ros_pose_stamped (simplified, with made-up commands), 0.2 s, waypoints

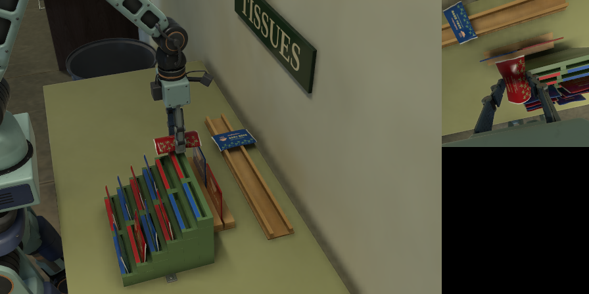R 444 6 186, 0 -1 -100, 0 -100 1, 57. Base. Camera 218 -1031 971, 25 75 -61, 95 -32 -1
pose: {position: {x: 0.4436, y: 0.0061, z: 0.1860}, orientation: {x: 1.000, y: -0.001, z: -0.001, w: 0.005}}
gripper: {position: 0.0570}
base: {forward: 0.0000, left: 0.0000, turn_left: 0.000}

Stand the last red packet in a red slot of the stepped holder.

pose: {position: {x: 0.4434, y: 0.0060, z: 0.1790}, orientation: {x: 1.000, y: -0.001, z: -0.002, w: 0.002}}
gripper: {position: 0.0569}
base: {forward: -0.0002, left: -0.0002, turn_left: 0.000}
